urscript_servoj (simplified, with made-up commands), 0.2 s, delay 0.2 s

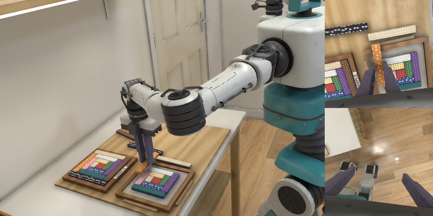R joints 115 54 -89 129 -64 98 -104, 316 -197 252, 0 0 -100, 0 -100 0, 128. L joints 99 102 -108 115 85 -82 -56, 300 495 66, 1 -1 -100, -94 -35 0, 21. Torso joints 353. Camera -473 916 669, 75 -50 -43, -59 -80 -11
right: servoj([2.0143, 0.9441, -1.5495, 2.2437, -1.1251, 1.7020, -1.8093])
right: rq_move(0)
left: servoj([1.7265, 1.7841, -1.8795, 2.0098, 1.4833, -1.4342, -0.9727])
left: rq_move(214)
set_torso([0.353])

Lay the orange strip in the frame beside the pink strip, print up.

left: servoj([1.6915, 1.8223, -1.8685, 1.8889, 1.4865, -1.4064, -1.0577])
left: rq_move(224)
